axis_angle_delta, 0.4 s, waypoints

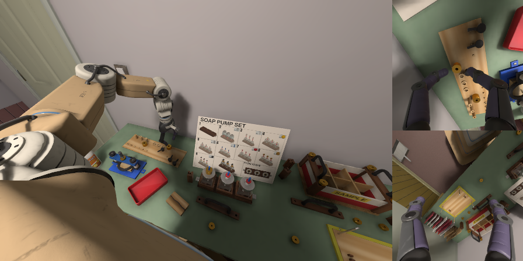R 282 -314 356, 0 0 -100, 50 87 0, 126, tips 0 -74 146, 0 74 147. L 397 472 93, 0 0 -100, -100 -2 0, 37, tips 0 27 145, 0 -26 146. Base. Head 38 42. Camera 90 52 622, 59 45 -67, 61 -79 0

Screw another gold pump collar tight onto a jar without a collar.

right position: 0.0 0.0 0.0; rotation: 0.04 0.28 0.96 0.4; thumb: 0.0 0.0 0.0; index: 0.0 0.0 0.0
left position: 0.3 2.6 -3.2; rotation: 0.00 -0.01 1.00 15.0; gripper: 3.7; thumb: 0.0 0.0 0.0; index: 0.0 0.1 0.0
base: 0.0 0.0 0.0
